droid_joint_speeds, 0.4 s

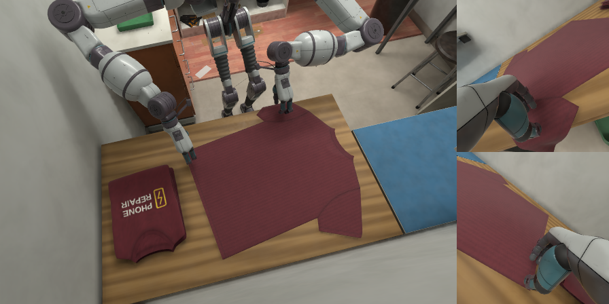R joints 89 93 -85 123 -131 41 -130, 566 -476 849, 0 1 -100, 100 0 0, 37, tips 22 29 153, 30 86 154, 6 86 154. L joints 82 35 -82 137 23 -103 88, 509 2 846, 0 0 -100, -100 1 0, 36, tips 22 -30 153, 30 -86 155, 5 -87 154. Torso joints 432. Base. Camera 1040 -431 1801, -39 11 -92, 38 92 -5

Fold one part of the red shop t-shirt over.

[-0.01, -0.01, -0.01, -0.01, -0.03, -0.01, 0.02, 0.69, 0.000, 0.000, 0.000, 0.000, 0.000, 0.000, 0.000, 0.000, 0.000, -0.01, 0.00, -0.01, -0.01, -0.02, 0.02, 0.00, 0.69, 0.000, 0.000, 0.000, 0.000, 0.000, 0.000, 0.000, 0.000, 0.000, 0.000, 0.000, 0.000, 0.000]
